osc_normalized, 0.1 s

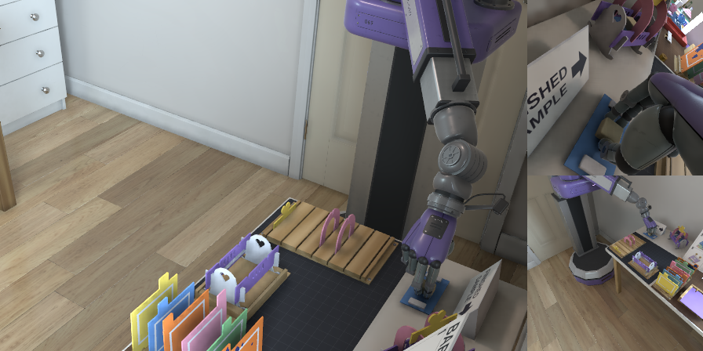R 542 332 730, 0 0 -100, 100 6 0, 20, tips 15 31 122, 23 66 122, 6 65 123, -8 29 67, -17 31 58. Camera 1427 553 1494, -70 -47 -54, -58 81 5

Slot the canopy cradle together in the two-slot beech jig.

[0.028, -0.036, 0.086, -0.010, 0.003, 0.000, 0.89, 0.000, 0.000, 0.000, 0.006, 0.007, 0.006, 0.000, 0.000, 0.000, 0.000, 0.000, 0.000, 0.000, 0.000, 0.000]
